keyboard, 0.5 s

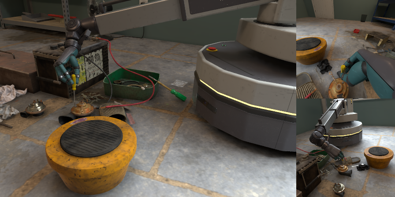R -275 359 846, 39 84 -37, -70 2 -71, 7, tips 14 36 122, 24 58 122, 6 58 123, -8 29 64, -17 31 57. Camera 517, 1 45 89, 100 -3 0

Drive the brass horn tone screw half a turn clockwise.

> a2 f1 w1 i2 e1 l2 x7
